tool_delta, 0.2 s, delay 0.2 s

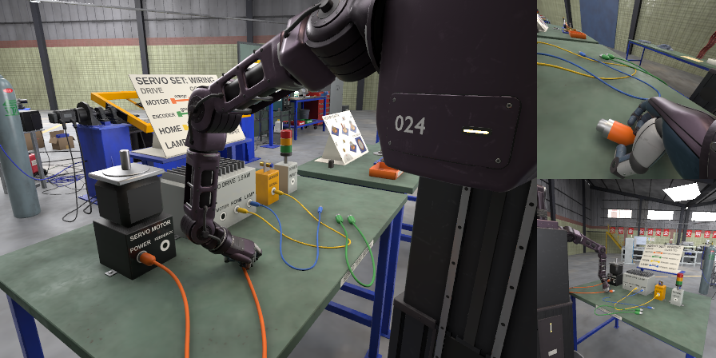R -72 465 780, -4 88 48, 100 0 9, 21, tips 13 16 91, 14 62 91, 5 36 63, -8 34 55, -18 33 50. Base. Camera 471, 0 29 96, 100 1 0

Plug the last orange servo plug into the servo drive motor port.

R501499501500500500495t500500500i500492500m500500500r500500501l500500500 B500500500
